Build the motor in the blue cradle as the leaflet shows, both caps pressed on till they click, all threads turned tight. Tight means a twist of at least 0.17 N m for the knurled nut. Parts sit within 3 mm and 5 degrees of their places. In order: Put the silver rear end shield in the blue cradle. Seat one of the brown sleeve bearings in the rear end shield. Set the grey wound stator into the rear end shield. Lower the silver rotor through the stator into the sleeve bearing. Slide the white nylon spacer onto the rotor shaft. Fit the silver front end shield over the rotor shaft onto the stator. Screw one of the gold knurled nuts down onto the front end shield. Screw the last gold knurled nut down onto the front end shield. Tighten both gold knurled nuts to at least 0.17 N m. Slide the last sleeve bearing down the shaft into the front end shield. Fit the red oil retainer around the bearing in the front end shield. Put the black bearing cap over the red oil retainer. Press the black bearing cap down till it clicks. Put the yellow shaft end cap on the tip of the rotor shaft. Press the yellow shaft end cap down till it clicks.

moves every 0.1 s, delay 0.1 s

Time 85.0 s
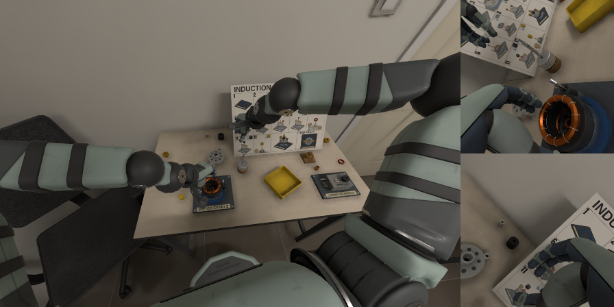C550 R509600350480598496476499597032t513517604i520562605m505561605r492534556e584530297 L476617314498600502454501411064t513499604i520422605m505422605r492466555e408534268 E484551

R507507490495486513500 L444493502500484499500t500492500i500510500m500503500r500500499
R509507490494486513500 L445494501499484500500t500498500i500502500r500500501e469507472
R509506490494487513500 L446494501499484500500t500496500i500501500m500505500r500500501
R508506490494487512500 L447494502499484500500i500503500
R507506490493486512500 L452494502500485500500t500494500r500500499
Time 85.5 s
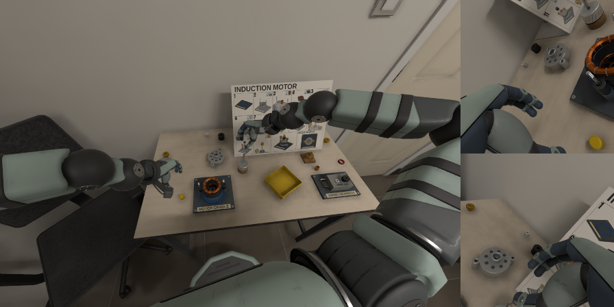C550 R513603344461590479453500588032t513517604i520562605m505561605r492534556e602546293 L448614316499600500482500402053t512492604i520425605m505428605r492466556e393537252 E484551

R507506491493487511500 L459495501500487500500t501483498i499510500m500507499r500500497
R505504494495492507500 L475497500t500501500i500502500m500501500r500500499
L491498500500498500500r500500501
R500499499
hold
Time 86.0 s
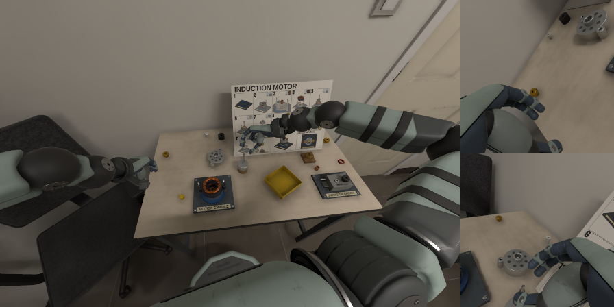C550 R515605341454582466440500580032t513517604i520562605m505561605r492534556e606552292 L434612317500600500496500400045t512489604i520431605m505431605r492466555e389538247 E484551

R500501499 Lm500499500
R497512499
R494523498
R496527498
R499523499
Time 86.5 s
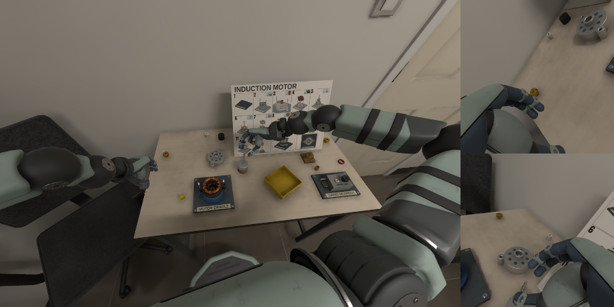C550 R514611341454582466440500580032t513517604i520562605m505561605r492534556e604553294 L434612317500600500496500400048t512491604i520431605m505430605r492466556e389538247 E484551

R500513499
hold
hold
hold
Rt500502500i500498500m500498500
Rt500505500i500495500m500495500
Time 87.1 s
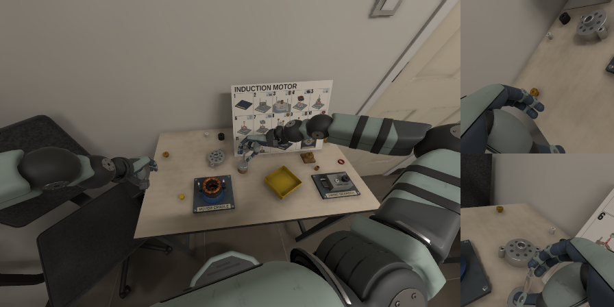C550 R514616341454582466440500580031t513517604i520561605m505561605r492534556e604554295 L434612317500600500496500400048t512491604i520431605m505430605r492466556e389538247 E484551

Rt500505500i500495500m500495500
Rt500505500i500495500m500495500
Rt500504500i500495500m500495500
Rt500504500i500495500m500495500
Rt500504500i500495500m500495500
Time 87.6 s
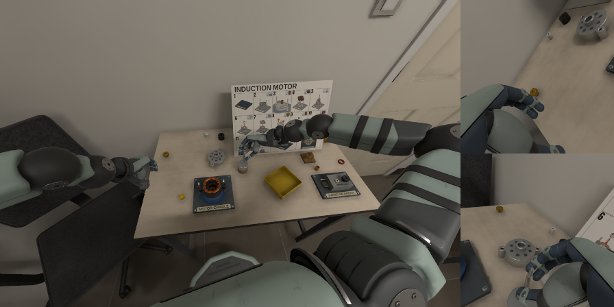C550 R514616341454582466441500580016t513524605i520553605m505553605r492534556e604554295 L434612317500600500496500400048t512491604i520431605m505430605r492466556e389538247 E484551

Rt500504500i500495500m500495500
Rt500504500i500494500m500495500
Rt500505500i500494500m500495500
Rt500505500i500494500m500495500
Rt500505500i500495500m500495500
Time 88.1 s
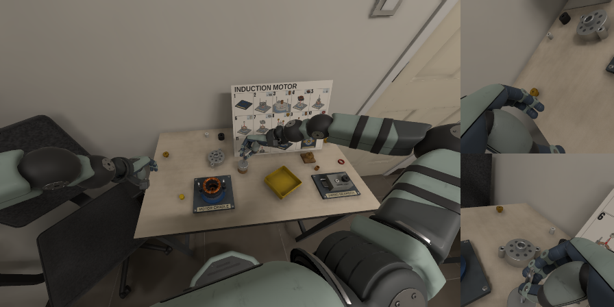C550 R514616341454582466441500580004t513530605i520546606m505546606r492534556e604554295 L434612317500600500496500400048t512491604i520431605m505430605r492466556e389538247 E484551

Rt500504499i499498499m500498499
Rt500508497i498496498m500497498r500500498
Rt501510496i498496497m500497497
Rt501511496m500498498r500500497
Rt501507497i500499498m500499499
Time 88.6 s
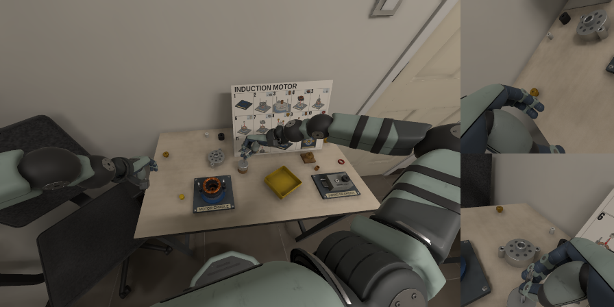C550 R514616341454582466441500580001t513531604i519544605m505545605r492534553e604554295 L434612317500600500496500400048t512491604i520431605m505430605r492466556e389538247 E484551

Rt501506498r500500498
Rt501505498r500500498
Ri499497499r500500498
R500495499
R500492499m499497498r500501498
Rt501506498m499496498
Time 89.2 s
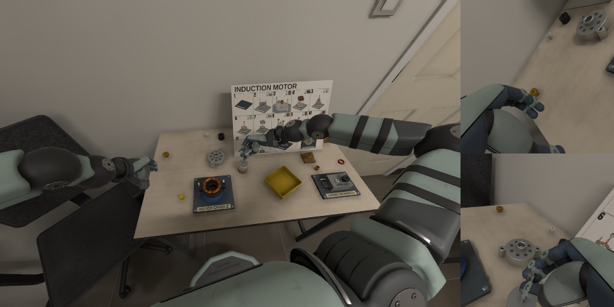C550 R514615341454582466441500580002t513531604i520545605m505546605r492534550e604554295 L434612317500600500496500400048t512491604i520431605m505430605r492466556e389538247 E484551

R500496499t501507498
R500497499t501508498i499496499r500501499
Rr500501498
hold
Rr500501499
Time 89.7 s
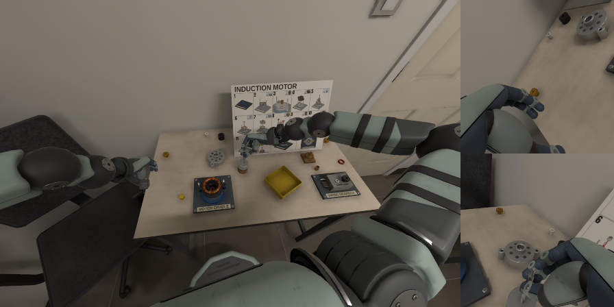C550 R514614341454582466441500580001t513531604i520545605m505546605r492535548e604554295 L434612317500600500496500400048t512491604i520431605m505430605r492466556e389538247 E484551

R500493499
R499484499
R494475493
R485471484501499500500
R476470475501498500500
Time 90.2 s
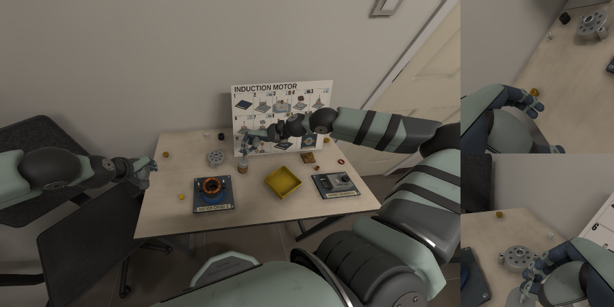C550 R512607339454582466440500580001t513531604i520545605m505546605r492536547e604550293 L434612317500600500496500400048t512491604i520431605m505430605r492466556e389538246 E484551

R470472470501498500500e490485503
R467474468502498500500
R466475467502498500500
R467476467501498500500
R467478467501498500500
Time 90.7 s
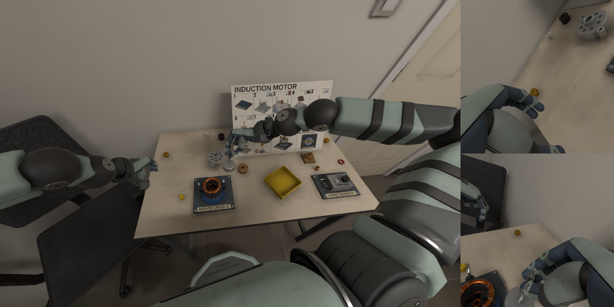C550 R496594324455583467438498578001t513531604i520545605m505546605r492536547e597540294 L434612317500600500496500400048t512491604i520431605m505430605r492466556e389538247 E484551

R473489472
R482506480501499501500
R492513490
R498508496
hold
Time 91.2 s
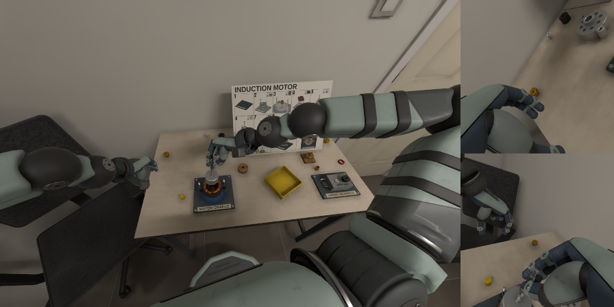C550 R486594314456583467436497577001t513531604i519544605m505545605r492536547e591535297 L434612317500600500496500400048t512491604i520431605m505430605r492466556e389538247 E484551

hold
hold
R497506498505500498500
R493515497510500496500
R494520497508500496500
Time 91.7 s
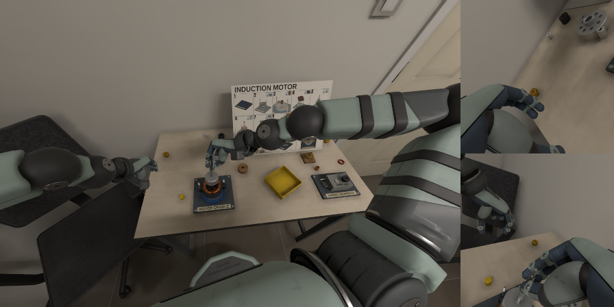C550 R485596314457586471436494577001t513531604i519544605m505545605r492536547e587534298 L434612317500600500496500400048t512491604i520431605m505430605r492466556e389538247 E484551

R498520498
R501512499
R502504499
L501499498
hold
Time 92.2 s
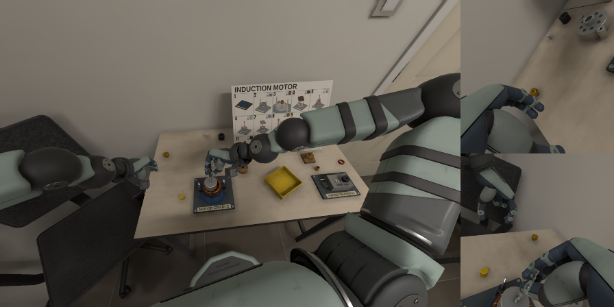C550 R485603313459588475436492576001t513532604i519544605m505545605r492536547e585535301 L434612317500600500496500400048t512491604i520431605m505430605r492466556e389538247 E484551

hold
R500498500502500499500
R500498500504500497500t500508497m500495498
R500501499
R500504499
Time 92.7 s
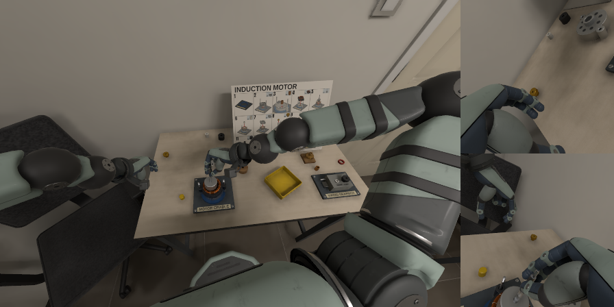C550 R485603314462590478436491576000t512532604i519544605m505546605r492536547e583533301 L434612317500600500496500400048t512491604i520431605m505430605r492466556e389538247 E484551

R501507499
R501509500
R501513499
R501517498
R500517497
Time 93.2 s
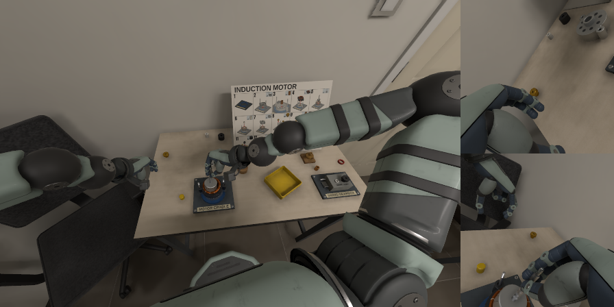C550 R484607314461590479436491576000t513533604i519543605m505545605r492536547e582535303 L434612317500600500496500400048t512491604i520431605m505430605r492466556e389538247 E484551

R500514497e497511508
R500509497e498509506
Rt497506498
hold
hold
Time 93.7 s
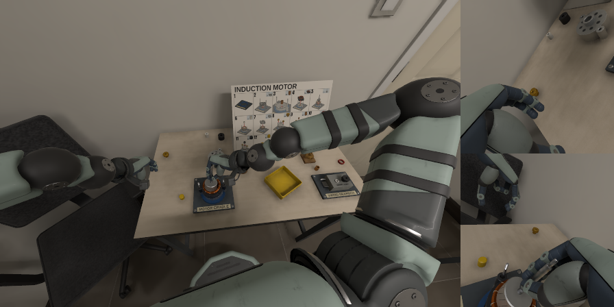C550 R485611314461590478436491576000t514533603i519542605m505545605r492536547e582539305 L434612317500600500496500400048t512491604i520431605m505430605r492466556e389538247 E484551

R500497497
R501492497
R500487498
R500483499t497507498i501500500m500494497
R500483499
R501485499
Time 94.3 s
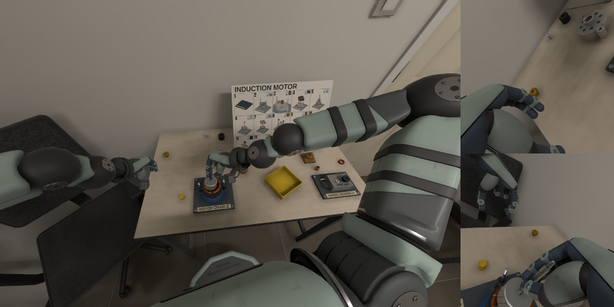C550 R485606314462590478436491576000t513532604i520542605m505546605r492536547e583535302 L434612317500600500496500400048t512491604i520431605m505430605r492466556e389538247 E484551

R501490499
Rt499507497i499497499
hold
hold
R499504499500500496500
